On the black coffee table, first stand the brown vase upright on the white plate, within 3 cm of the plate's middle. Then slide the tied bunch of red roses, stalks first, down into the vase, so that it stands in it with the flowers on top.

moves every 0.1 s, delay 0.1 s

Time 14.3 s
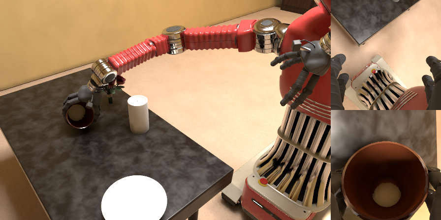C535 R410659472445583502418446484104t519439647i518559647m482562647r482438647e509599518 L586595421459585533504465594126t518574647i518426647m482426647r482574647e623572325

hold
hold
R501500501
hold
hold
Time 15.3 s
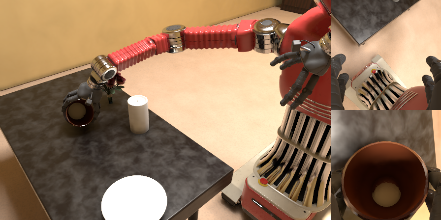C535 R412653470446584499416447489104t519439647i518559647m482561647r482438647e509597520 L586595421459585533504465594126t518574647i518426647m482426647r482574647e623572325

R517473476489504496500
R522481469487505496500e500493503
R526491464486505496500e501496503
R528497461485505496500e500500501
R528500460486505496500e500503499
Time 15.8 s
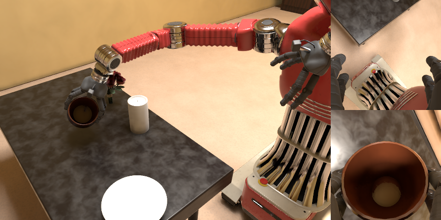C535 R423645454452586484412452507104t519439647i518559647m482561647r482438647e510595522 L586595421459585533504465594126t518574647i518426647m482426647r482574647e623572325

R528501460486505495500e499504497
R529500459486504495500e499504496
R529500459486504496500e499504496
R528501461486505496500e499505495
R529501460486505495500e499506494
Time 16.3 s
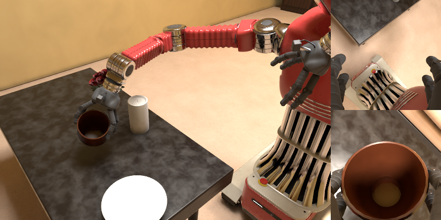C535 R439646429457583464410466529104t519439648i518559647m482562647r482438647e509598520 L586595421460585533504465594126t518574647i518426647m482426647r482574647e623572325

R529500460486505495500e499507493
R530501459486505496500e499509492
R530501459485504496500e498509489
R529500460486504496500e499510489
R529500459486505496500t500525502m500454498e499512486
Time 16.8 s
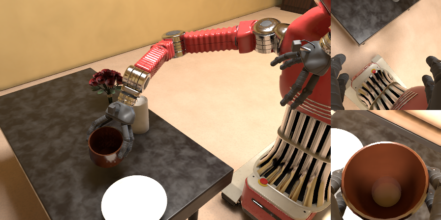C535 R453646409459575448411482542104t518439648i518559647m482562647r482438647e509602516 L586595421460585533504465594126t518574647i518426647m482426647r482574647e623572325

R529501459486505495500e499514484
R528502461487504496500e499515482
R529503461489503497500e500516478
R527503463494502498500e500514474
R524503467e500510472
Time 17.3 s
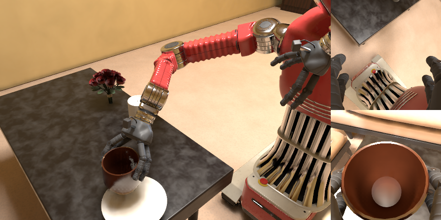C535 R469648386460565435414499552104t518439648i518559647m482562647r482438647e509611506 L586595421459585533504465594126t518574647i518426647m482426647r482574647e623572325

R517503477e500506479
R511501486e500503487
R505500494e499500494
hold
hold
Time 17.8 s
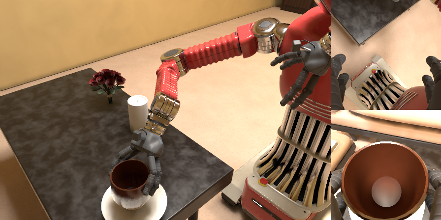C535 R475649376460565435415499552104t518439648i518559647m482562647r482438647e509615496 L586595421460585533504465594126t518574647i518426647m482426647r482574647e623572325

hold
R501504501
R501509501
R501512501
R501512500
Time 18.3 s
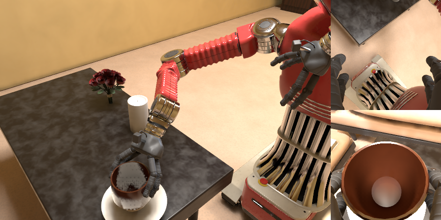C535 R475652376460565435415500552104t518439648i518559647m482562647r482438647e509616496 L586595421459585533504465594126t518574647i518426647m482426647r482574647e623572325

R501511500
R501509501
R501504501
R501502501
hold
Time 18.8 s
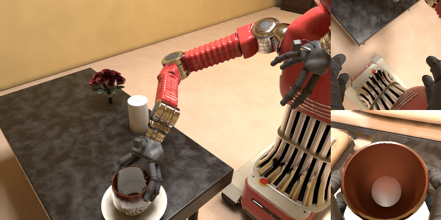C535 R476656376460564435415500552104t519439648i518559647m482562647r482438647e510619496 L586595421459585533504465594126t518574647i518426647m482426647r482574647e623572325

R501502500500500500500
hold
R500502500t500522502i500464500m500460500r500539501
Rt500514502i500476502m500473502r500526502
Rt500494499i500500502m500495503r500504502
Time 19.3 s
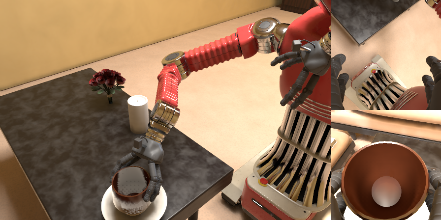C535 R476656376460564434415500552104t519439648i518559647m482562647r482438647e510619496 L586595421459585533504465594126t518574647i518426647m482426647r482574647e623572325

Rt500474490i500526493m500521495r500475492
Rt500463482i500535487m500536485r500466486
Rt500469482i500538481m500536482r500467484
Rt500484488i500524485m500524485r500478486
Rt500494494
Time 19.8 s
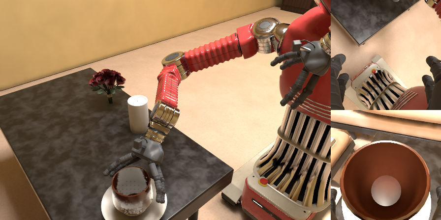C535 R475657376460564435415500552126t519401629i518598632m482598632r482403633e510619496 L586595421459585533504465594126t518574647i518426647m482426647r482574647e623572325

Rr500495496
R501499501
R502493503
R503484505
R506474509e495485509
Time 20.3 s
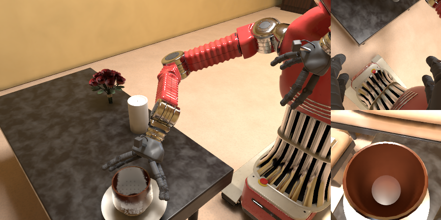C535 R476653377460564435415500552126t519399627i518602629m482602629r482398629e510618497 L586595421459585533504465594126t518574647i518426647m482426647r482574647e623572325

R507466513e494480513
R506465518e496480517
R503466524500501500500e497481521
R498474533501507498500e499484524
R493482541502513495500e501485526
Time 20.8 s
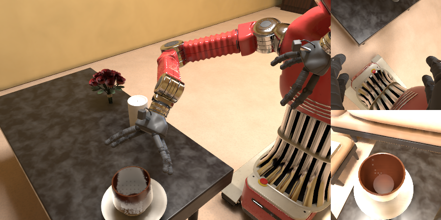C535 R478637387459564435416500554126t519399627i518602629m482602629r482398629e508610505 L586595421459585533504465594126t518574647i518426647m482426647r482574647e623572325

R489487546502515495500e504485529
R487493548502515495500e506486531
R486496548502514495500
R486497549502514495500
R487495549502515495500
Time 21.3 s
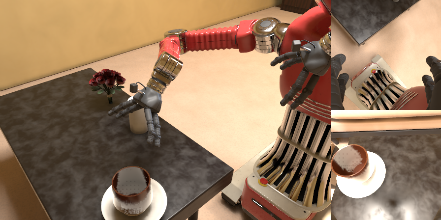C535 R471631416449571452436505576126t519399627i518602629m482602629r482398629e512601525 L586595421460585533504465594126t518574647i518426647m482426647r482574647e623572325

R486495549502515495500
R486495548502514495500
R485496549502515495500
R486495549502515496500
R486496549502515496500
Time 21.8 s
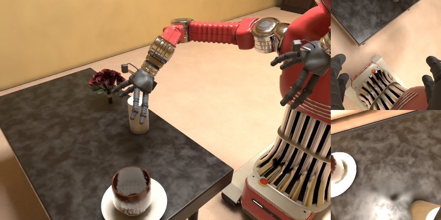C535 R463629440445577468458508590126t519399627i518602629m482602629r482398629e517595536 L586595421459585533504465594126t518574647i518426647m482426647r482574647e623572325

R485495549502515495500
R486496548502514495500
R486496549502514495500
R485496550502515495500
R486497549502515495500
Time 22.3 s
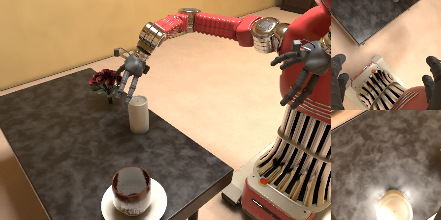C535 R455626467446583485484507599126t519399627i518602629m482602629r482398629e524588548 L586595421459585533504465594126t518574647i518426647m482426647r482574647e623572325

R486498549502515495500
R486498548502514496500
R485499549502515496500
R485500549502515495500
R485500550502514495500
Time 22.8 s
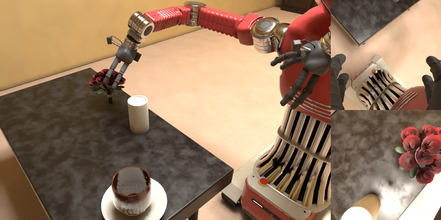C535 R447625495452588503514504599126t519399627i518602629m482602629r482398629e530583554 L586595421459585533504465594126t518574647i518426647m482426647r482574647e623572325

R487500543501512496500
R489500539501512497500
R492501528501509498500
R495501517501505499500
R498500508501502499500
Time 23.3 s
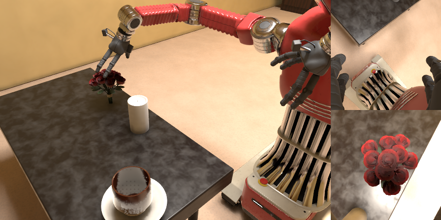C535 R441625515460590513533501594126t519399627i518602629m482602629r482398629e531581555 L586595421459585533504465594126t518574647i518426647m482426647r482574647e623572325

hold
hold
R497507500
R493514501
R489521502
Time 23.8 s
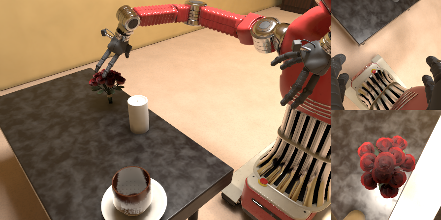C535 R439628517460591514534500594126t519399627i518602629m482602629r482398629e530582554 L586595421459585533504465594126t518574647i518426647m482426647r482574647e623572325

R488523503501500501500
R489523503
R490522503
R491520503
R492520504
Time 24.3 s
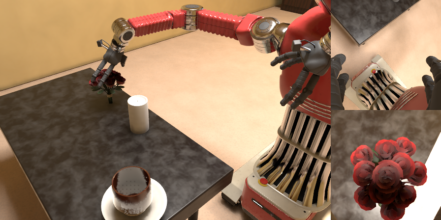C535 R433639518460590515534499594126t519399627i518602629m482602629r482398629e528586551 L586595421459585533504465594126t518574647i518426647m482426647r482574647e623572325

R494517504
R495513502
R497507501
R500503501
hold
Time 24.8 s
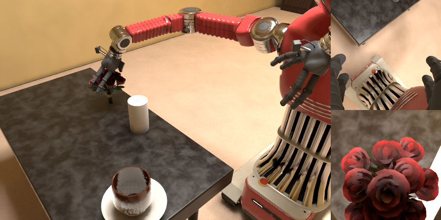C535 R431646519460590515534499594126t519399627i518602629m482602629r482398629e526588550 L586595421459585533504465594126t518574647i518426647m482426647r482574647e623572325

Rt500502501i500498501m500498501r500502501
Rt500505504i500494503m500494503r500506503
Rt500505504r500505503
Rt500505505i500494503m500495503r500506503
Rt500505504i500494503m500494503r500506503
